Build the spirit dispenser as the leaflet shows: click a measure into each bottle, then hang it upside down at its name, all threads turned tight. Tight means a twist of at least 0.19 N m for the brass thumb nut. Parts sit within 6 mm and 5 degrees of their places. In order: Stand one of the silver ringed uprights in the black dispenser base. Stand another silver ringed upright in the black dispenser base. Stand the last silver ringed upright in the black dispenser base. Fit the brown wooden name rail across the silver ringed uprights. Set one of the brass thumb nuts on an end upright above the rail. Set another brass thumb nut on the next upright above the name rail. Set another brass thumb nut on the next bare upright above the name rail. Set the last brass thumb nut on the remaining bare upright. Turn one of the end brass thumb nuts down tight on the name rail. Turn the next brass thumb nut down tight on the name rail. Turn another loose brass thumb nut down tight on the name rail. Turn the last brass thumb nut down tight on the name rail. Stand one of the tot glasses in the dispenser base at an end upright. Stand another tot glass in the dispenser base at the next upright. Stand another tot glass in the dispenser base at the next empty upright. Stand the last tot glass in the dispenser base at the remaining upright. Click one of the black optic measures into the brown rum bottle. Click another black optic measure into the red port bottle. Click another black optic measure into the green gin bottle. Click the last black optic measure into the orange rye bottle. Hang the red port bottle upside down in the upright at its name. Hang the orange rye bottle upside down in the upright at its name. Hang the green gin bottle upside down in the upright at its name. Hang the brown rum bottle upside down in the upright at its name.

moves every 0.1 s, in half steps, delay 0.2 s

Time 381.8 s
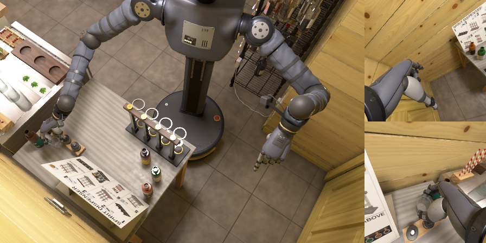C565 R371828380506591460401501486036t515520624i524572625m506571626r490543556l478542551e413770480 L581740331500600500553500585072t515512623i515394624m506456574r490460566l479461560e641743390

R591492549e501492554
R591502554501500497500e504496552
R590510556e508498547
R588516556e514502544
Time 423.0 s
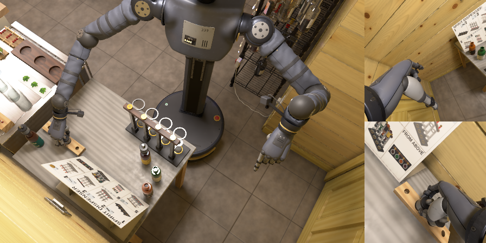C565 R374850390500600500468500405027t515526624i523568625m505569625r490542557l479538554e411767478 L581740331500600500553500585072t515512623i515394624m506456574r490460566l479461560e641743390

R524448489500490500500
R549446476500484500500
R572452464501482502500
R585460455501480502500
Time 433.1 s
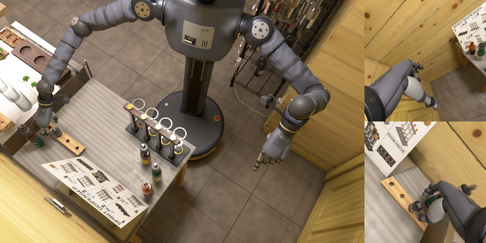C565 R361838400500600500468500405049t515515624i524579625m506579625r490540566l479539559e406759485 L581740331500600500553500585072t515512623i515394624m506456574r490460566l479461560e641743390

R500534500
R501520502
R500508500
hold
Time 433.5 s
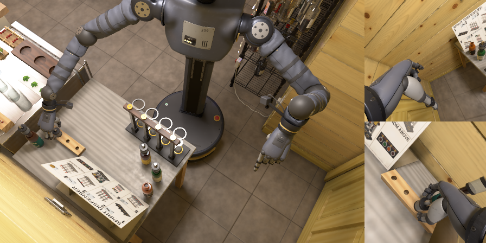C565 R361849400500600500468500405049t515515624i524579625m506579625r490540566l479539559e410766479 L581740331500600500553500585072t515512623i515394624m506456574r490460566l479461560e641743390

hold
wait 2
Rt500505500i500495500m500495500
hold
Ri500495500m500495500
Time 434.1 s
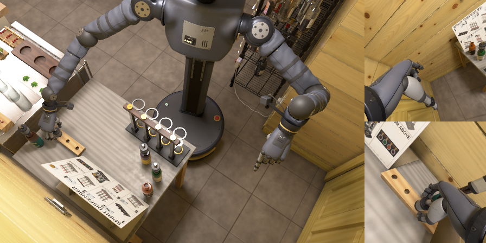C565 R361851400500600500468500405049t515515624i524579625m506578625r490540566l479539559e411767479 L581740331500600500553500585072t515512623i515394624m506456574r490460566l479461560e641743390

Rt500504500i500495500m500495500
Ri500495500m500495500
Rt500503500i500495500m500495500
Rt500504500i500495500m500495500
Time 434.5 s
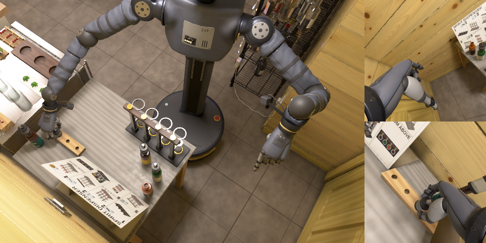C565 R361851400500600500468500405036t515520624i524572625m506572625r490540566l479539559e411767479 L581740331500600500553500585072t515512623i515394624m506456574r490460566l479461560e641743390

Ri500495500m501500500
Rt500499500i500498500m500501500
Rt502522494i499490497m500489496r500500498l500500499
Rt505542483i497480493m499478491r500500497l501500497
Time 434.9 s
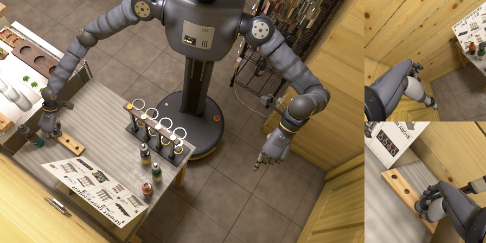C565 R361850400500600500468500405032t515522624i524567626m507570626r490540566l479539559e411767479 L581740331500600500553500585072t515512623i515394624m506456574r490460566l479461560e641743390

Rt505542482i497479492m499479491
Rt505542482i497478492m499478491r500500497l501501497
Rr500500497l501500498
Rl500500498
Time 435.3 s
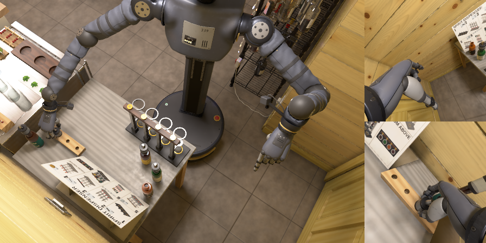C565 R361851400500600500468500405027t516525624i524566625m506568625r490540563l479539557e411767479 L581740331500600500553500585072t515512623i515394624m506456574r490460566l479461560e641743390

Rm498478490r500500497l500500498
hold
Rt505542481i496479492r500501497l500501498
hold
hold
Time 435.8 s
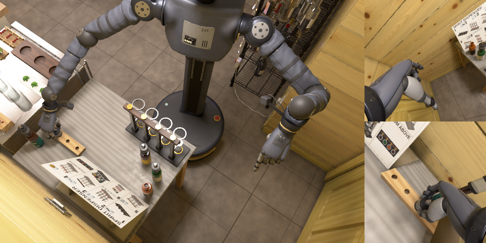C565 R361851400500600500468500405027t515525624i525566625m507568625r490540559l479540554e411767479 L581740331500600500553500585072t515512623i515394624m506456574r490460566l479461560e641743390

Rr500501498l500501498
hold
hold
Rl502497503
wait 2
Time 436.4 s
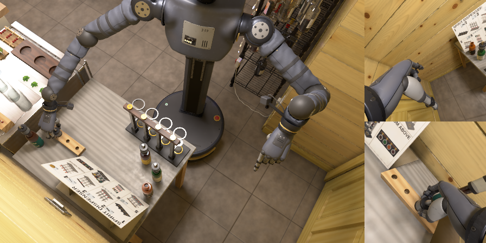C565 R361851400500600500468500405027t515525624i524566625m506568625r490542556l478541551e411767479 L581740331500600500553500585072t515512623i515394624m506456574r490460566l479461560e641743390

hold
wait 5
R500492500
R502480499
R508464497500498500500
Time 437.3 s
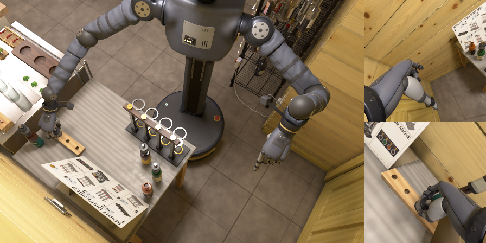C565 R361851400500600500468500405027t515525624i524566625m506568625r490542557l479538554e411767479 L581740331500600500553500585072t515512623i515394624m506456574r490460566l479461560e641743390

R520454490502496499500
R540452474503492501500
R561456459503488501500
R575466450503488501500
